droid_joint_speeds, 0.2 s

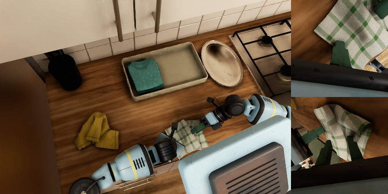R joints 109 42 -78 107 115 -57 47, 467 -32 941, -13 75 -65, 10 -64 -76, 35. L joints 131 42 -98 127 -102 62 -141, 458 79 927, 30 -36 -88, -77 -64 0, 0. Torso joints 363. Base. Camera 253 279 1944, 40 -13 -91, -29 -96 1

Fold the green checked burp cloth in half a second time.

[-0.04, 0.13, 0.05, 0.04, 0.05, -0.06, -0.09, 0.68, 0.00, 0.00, 0.00, 0.00, 0.00, 0.00, 0.00, 1.00, 0.000, 0.000, 0.000, 0.00]
